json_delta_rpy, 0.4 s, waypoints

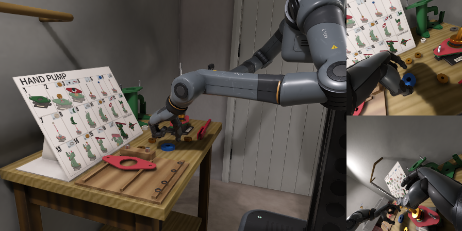R 496 83 170, -20 98 -1, 98 20 1, 34, tips 17 22 124, 26 72 125, 6 72 125, -13 40 66. L 439 357 37, -5 -34 -94, -100 -3 6, 35, tips 17 -11 124, 27 -81 125, 6 -44 75, -13 -41 66. Base. Camera 98 1086 326, 39 -88 -26, -91 -41 1

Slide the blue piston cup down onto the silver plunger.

{"right": {"position": {"x": 0.0, "y": 0.1, "z": -0.2}, "thumb": {"thumb_x": 0.1, "thumb_y": 0.1, "thumb_z": 0.0}, "index": {"index_x": -0.2, "index_y": -0.4, "index_z": 0.0}, "middle": {"middle_x": 0.0, "middle_y": 0.2, "middle_z": -0.1}, "ring": {"ring_x": 0.0, "ring_y": 0.0, "ring_z": 0.1}}, "left": {"position": {"x": -0.3, "y": 0.3, "z": -29.8}, "rotation": {"roll": 0.0, "pitch": 0.0, "yaw": -0.5}, "grip": 0.36, "thumb": {"thumb_x": -0.1, "thumb_y": -0.3, "thumb_z": 0.0}, "index": {"index_x": -0.2, "index_y": -0.2, "index_z": 0.0}, "middle": {"middle_x": 0.0, "middle_y": -0.4, "middle_z": -0.3}, "ring": {"ring_x": 0.1, "ring_y": -0.1, "ring_z": 0.0}}}
